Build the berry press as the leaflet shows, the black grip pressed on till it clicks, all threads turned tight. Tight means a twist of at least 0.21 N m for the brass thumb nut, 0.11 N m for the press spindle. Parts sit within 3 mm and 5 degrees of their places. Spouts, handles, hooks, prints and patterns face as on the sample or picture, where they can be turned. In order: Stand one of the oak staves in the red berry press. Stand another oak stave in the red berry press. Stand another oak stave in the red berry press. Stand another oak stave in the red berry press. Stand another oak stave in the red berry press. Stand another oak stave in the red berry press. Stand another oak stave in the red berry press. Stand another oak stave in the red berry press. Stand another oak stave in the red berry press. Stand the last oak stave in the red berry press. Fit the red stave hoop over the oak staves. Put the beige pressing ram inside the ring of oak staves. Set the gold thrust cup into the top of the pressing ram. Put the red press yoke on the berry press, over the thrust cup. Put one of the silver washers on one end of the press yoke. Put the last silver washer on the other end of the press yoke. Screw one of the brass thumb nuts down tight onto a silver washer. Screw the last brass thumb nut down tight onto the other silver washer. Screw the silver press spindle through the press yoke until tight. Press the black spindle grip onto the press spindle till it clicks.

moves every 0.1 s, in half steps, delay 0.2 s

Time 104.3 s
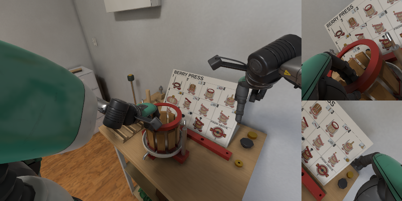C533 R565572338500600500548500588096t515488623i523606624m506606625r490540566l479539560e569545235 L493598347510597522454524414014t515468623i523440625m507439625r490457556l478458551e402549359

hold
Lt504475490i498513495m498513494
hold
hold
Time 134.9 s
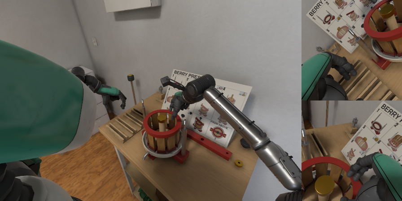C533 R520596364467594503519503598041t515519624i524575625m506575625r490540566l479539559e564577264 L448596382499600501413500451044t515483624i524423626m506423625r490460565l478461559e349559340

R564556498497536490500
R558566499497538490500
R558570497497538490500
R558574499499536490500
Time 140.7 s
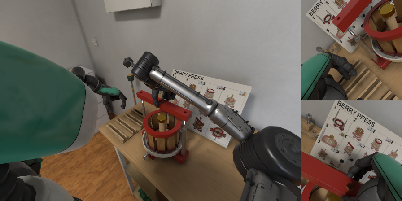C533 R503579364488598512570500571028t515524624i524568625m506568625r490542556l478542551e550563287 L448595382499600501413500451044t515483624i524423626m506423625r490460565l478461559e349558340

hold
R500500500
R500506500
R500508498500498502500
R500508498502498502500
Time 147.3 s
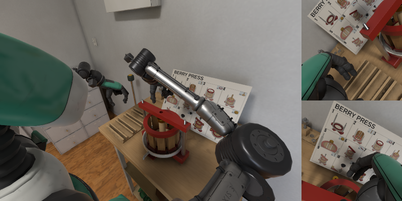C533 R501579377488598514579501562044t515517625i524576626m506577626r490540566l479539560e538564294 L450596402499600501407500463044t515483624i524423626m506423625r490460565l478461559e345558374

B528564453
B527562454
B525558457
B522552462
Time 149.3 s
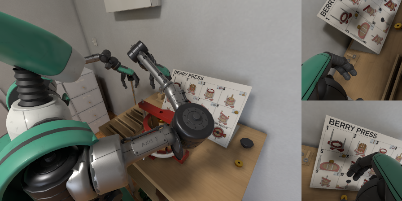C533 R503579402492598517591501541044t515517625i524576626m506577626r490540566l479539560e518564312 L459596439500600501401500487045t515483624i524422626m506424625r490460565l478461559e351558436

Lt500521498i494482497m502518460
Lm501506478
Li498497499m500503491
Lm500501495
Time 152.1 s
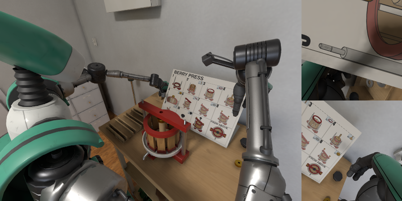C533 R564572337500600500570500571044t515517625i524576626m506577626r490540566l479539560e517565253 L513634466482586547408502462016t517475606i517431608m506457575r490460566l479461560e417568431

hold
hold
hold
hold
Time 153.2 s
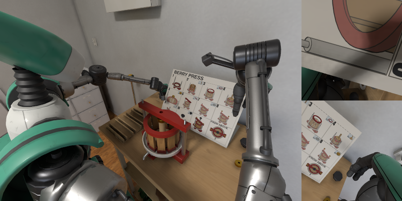C533 R564573337500600500570500571044t515517625i524576626m506577626r490540566l479539560e516565253 L513637467486586550405502470016t517475606i517431608m506457575r490460566l479461560e416570431

hold
hold
L502504502500492500500
L504510504500486500500
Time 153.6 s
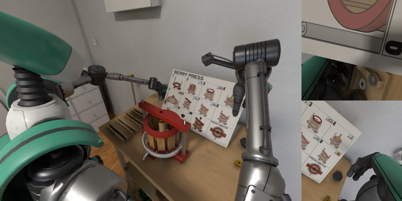C533 R564573337500600500570500571044t515517625i524576626m506577626r490540566l479539560e516565253 L513638467488586550404502473016t517475606i517431608m506457575r490460566l479461560e415570432

L504518502500486500500
L502524502500488502500
L502524500500492502500
L500518500
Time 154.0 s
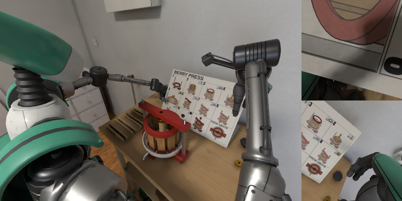C533 R564573337500600500570500571044t515517625i524576626m506577626r490540566l479539560e516565253 L514642468483586549407502464016t517475606i517431608m506457575r490460566l479461560e418572429

L500510500
hold
hold
hold
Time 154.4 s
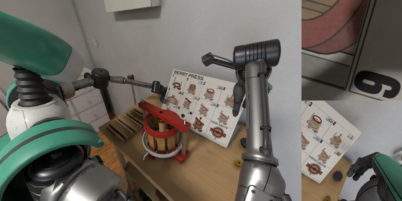C533 R564572337500600500570500571044t515517625i524576626m506577626r490540566l479539560e516565253 L514644468482585549407502463016t517475606i517431607m506457575r490460566l479461560e420574428

hold
L498500500
L498502500
hold
Lt500496500i500505500
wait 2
Lt501497500i501505500
hold
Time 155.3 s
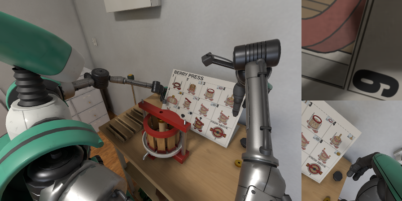C533 R564572337500600500570500571044t515517625i524576626m506577626r490540566l479539560e516565253 L514644468482585549407502463011t517472606i517435607m506457574r490460566l479461560e420574428

Li500505500
Lt500498500i500504500
Lt500501500i499500500
Lt500499499i500502499m500500499r500500499l500500499
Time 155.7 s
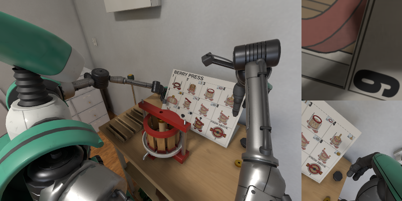C533 R564572337500600500570500571044t515517625i524576626m506577626r490540566l479539560e516565253 L514643468482585549407502463007t517470606i518439608m506457574r490460566l479461560e420574428

Lt501496498i501505497m500500497r500500497l501500497
Lt501493498i502507497
Li501507497m500500497r500500497l501499497
Li501508497m500500497r500500497
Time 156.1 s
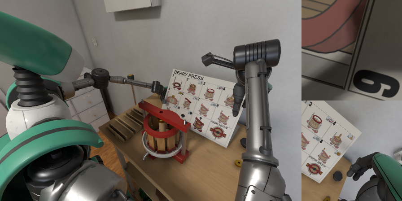C533 R564572337500600500570500571044t515517625i524576626m506577626r490540566l479539560e516565253 L514644468482585549407502463007t518469606i518439607m506457572r490460564l479461558e420574428

Lm500500497r500500497l500500498
Lm500500497r500500497l500500498
hold
Lm500500497r500499497l500499498
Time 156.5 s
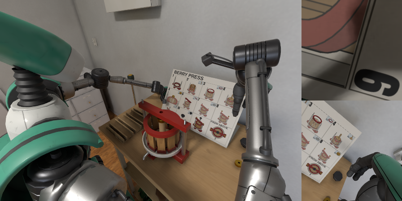C533 R564572337500600500570500571044t515517625i524576626m506577626r490540566l479539560e516565253 L514643468482585549407502463006t518469606i518439608m506457568r490460560l479460555e420574428

L500496502
L500490502m500500497l500499498
L500476502502500498500t500495497i501507496m500499498r499499498
L500458500502504498500t499498498i501505498
L496434500500508498500i501504498r499498500
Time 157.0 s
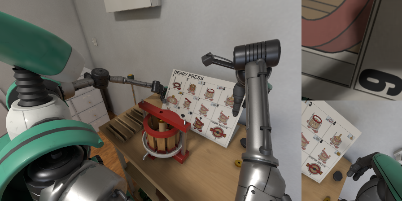C533 R564573337500600500570500571044t515517625i524576626m506577626r490540566l479539560e516565253 L514642468482585549407502463006t518469607i518439608m506457565r490459558l479459552e419573429

L494410497500512500500m500500501r500499501l500500501
L488394497500514500500e466442523
L483388492500516500500r500500501
L471392487500516500500t500497498i501505497
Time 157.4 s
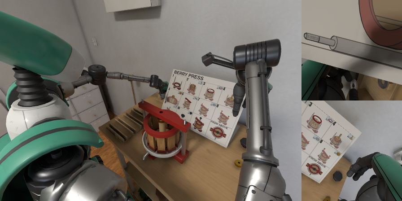C533 R564572337500600500570500571044t515517625i524576626m506577626r490540566l479539560e516565253 L513625468487585551405503470007t518469606i518439608m506456565r490458557l478459552e413565433

L458404478500516500500i501506497m500499499r500500499l501500499
L447422463500516500500t500496498i501507497r500499498
L445442441500518500500t499495497i501507496
L459458420500518502500t500494497i502508496m500500499l500499499e451474510
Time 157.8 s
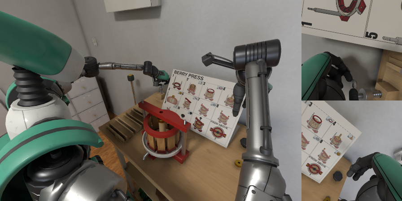C533 R564573337500600500570500571044t515517625i524576626m506577626r490540566l479539560e516565253 L507608465492585552402503480007t518469607i518439608m506455564r490458557l478459552e400556438

L481466404500518502500
L500470392500520502500i501508496
L512476389498520502500
L518478389498520502500t500496497i501506496e527480490
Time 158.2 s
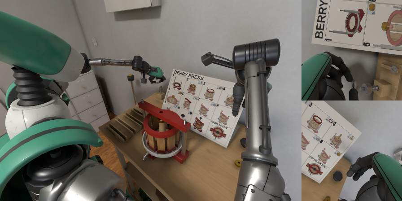C533 R564572337500600500570500571044t515517625i524576626m506577626r490540566l479539560e516565253 L500598445500585553400503495007t518469607i519439608m506455563r490457556l478458551e394552439

L520480391500520500500t500496499i500503500
L520480393500520500500t499502502i499498503m500501511r500503510l501503509
L514486429500514500500t500499502i500501503
Lt500498502i500502502
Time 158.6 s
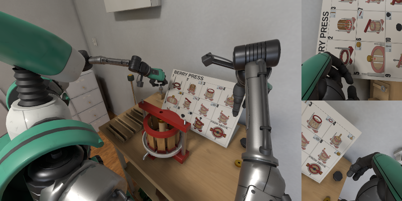C533 R564573337500600500570500571044t515517625i524576626m506577626r490540566l479539560e517565253 L504595426506585553400503507000t518463604i519446605m506455563r490457556l478458551e400548437

Li500504500
L500500504498500500500t500496501i500503500m500500501
L500500502t499496500
Lt500496500
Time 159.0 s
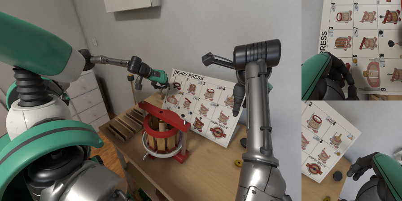C533 R564572337500600500570500571044t515517625i524576626m506577626r490540566l479539560e517565253 L505594420508585552401502511000t518461606i519448608m506456574r490460566l479461560e402548436

Lt500499498i500503498
L492492501498504502500t500502499i500500499
L482486504496512504500t500508500i499492500
L469494509493522505500t500513500i498485500
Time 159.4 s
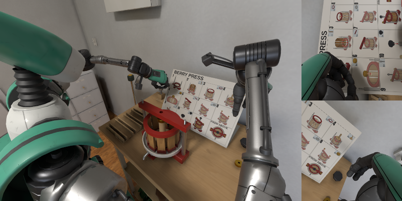C533 R564573337500600500570500571044t515517625i524576626m506577626r490540566l479539560e517565253 L505593420508586551401502512000t517460606i519448608m506457574r490460566l479461560e401548437

L461514513491528509500t500513502i498485500
L461534513489532511500t500509501
L469544509487534511500t500504500
L477548506487536511500
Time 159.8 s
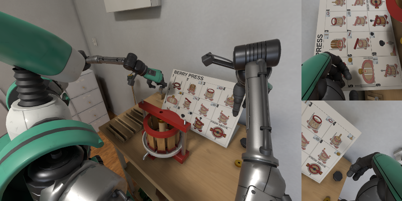C533 R564572337500600500570500571044t515517625i524576626m506577626r490540566l479539560e517565253 L497597421512589543406497533016t517475607i517431608m506456574r490460566l479461560e391551439

L486548505487536511500
L490548505487536511500
L491548505487536511500e502524502
L494548503487538511500e508524501
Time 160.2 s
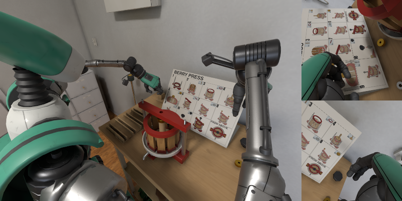C533 R564572337500600500570500571044t515517625i524576626m506577626r490540566l479539560e517565253 L495606422514593533415494553017t517475607i517431608m506456574r490460566l479461560e387557441

L496548502487538511500
L496548502487536511500
L496550504487536511500
L498550504487538511500
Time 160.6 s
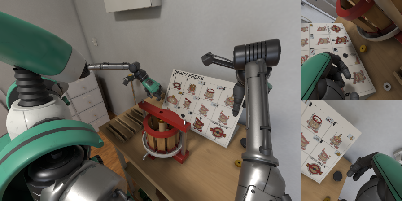C533 R564572337500600500570500571044t515517625i524576626m506577626r490540566l479539560e517565253 L494617422513597519434494575017t517475607i517431608m506456574r490460566l479461560e390562441

L500552504487538511500
L500554502487536511500
L500556502489534511500
L500552502489532509500
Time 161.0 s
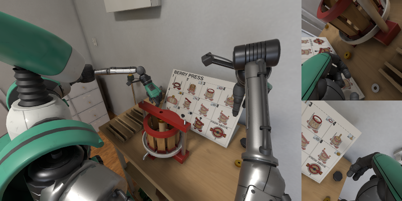C533 R564572337500600500570500571044t515517625i524576626m506577626r490540566l479539560e517565253 L493628422508599506456498590017t517475607i517431608m506456574r490460566l479461560e398570439

L500548500491528507500e546522480
L500540500493520505500e540516484
L500532500495514506500e531512485
L500522500498510504500
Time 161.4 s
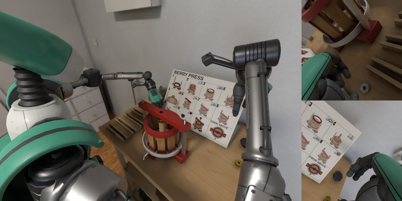C533 R564572337500600500570500571044t515517625i524576626m506577626r490540566l479539560e517565253 L493636422504600500472501596017t517475607i517431608m506456574r490460566l479461560e407575435

hold
hold
hold
L500508496500498502500
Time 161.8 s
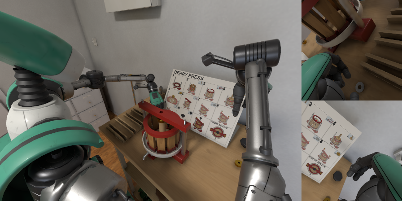C533 R564572337500600500570500571044t515517625i524576626m506577626r490540566l479539560e517565253 L493639422502600499476502597017t517475607i517431608m506456574r490460566l479461560e410576433

L503518492502498502500
L503528490
L503530494
L500526498
L500518500
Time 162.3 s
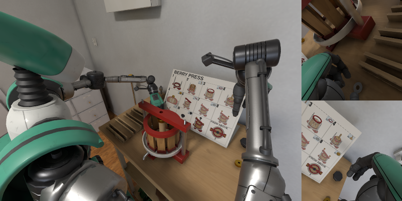C533 R564573337500600500570500571044t515517625i524576626m506577626r490540566l479539560e517565253 L494643421501600499475501597017t517475607i517431608m506456574r490460566l479461560e411579432

hold
L500502500500500502500
hold
hold
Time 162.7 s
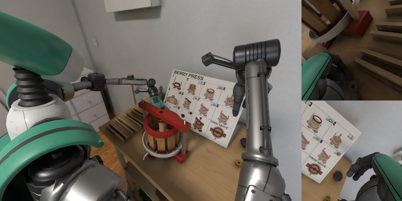C533 R564572337500600500570500571044t515517625i524576626m506577626r490540566l479539560e517565253 L494647421501600499475501597017t517475607i517431608m506456574r490460566l479461560e411580432

hold
L500500500
L500502500
hold
L500502498t500497500i500503500
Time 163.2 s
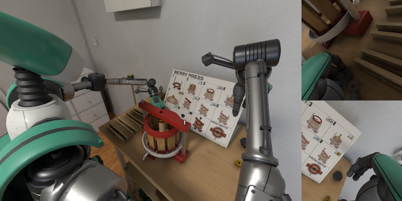C533 R564572337500600500570500571044t515517625i524576626m506577626r490540566l479539560e517565253 L494647421500600499475501597017t517475607i517431608m506456574r490460566l479461560e412580432

Lt500495500i501505500
Li501505500
Li500505500
L498502500t500498500i500505500
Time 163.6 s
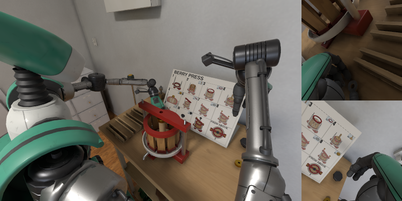C533 R564572337500600500570500571044t515517625i524576626m506577626r490540566l479539560e517565253 L494647421500600499475501597010t517471607i518436608m506456574r490460566l479461560e412580432

Li500505500
Lt500497500i500505500
Lt500500499i500502499
Lt501497498i501503498m500500498r500500498l500500498
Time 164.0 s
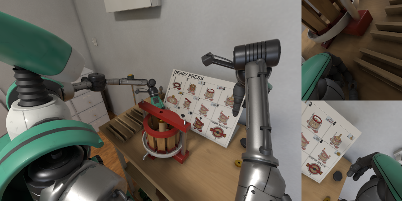C533 R564572337500600500570500571044t515517625i524576626m506577626r490540566l479539560e517565253 L494647421500600499475501597008t517470607i518439608m506457574r490460566l479461560e412580432

L500502502m500500497r500500497
Lt501495498i501505498m500500497r500500497l500500497
Li501506498m500500497r500500497
Lt501495498i501507497m500500497r500500497l501500498
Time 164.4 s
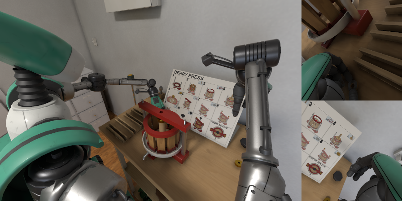C533 R564572337500600500570500571044t515517625i524576626m506577626r490540566l479539560e517565253 L494647421500600499475501597007t517469607i518438608m506456571r490460563l479461558e412580432

Li501508497m500500497r500500497l501499498
Lt501494497m500500497r500500497l501499498
L500498500
L500492500m500500497r500499498l500500498
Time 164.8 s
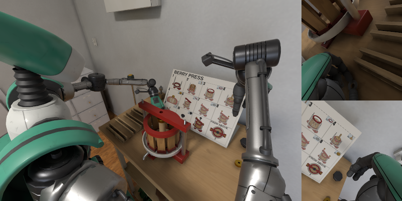C533 R564572337500600500570500571044t515517625i524576626m506577626r490540566l479539560e517565253 L494647421500600499475501597007t518469607i518439608m506456567r490460560l479460554e412580432

L500482498500498498500
L507466493500496498500
L517452486500492500500i502508496m500499498r500499498l500499498
L533436469500488500500
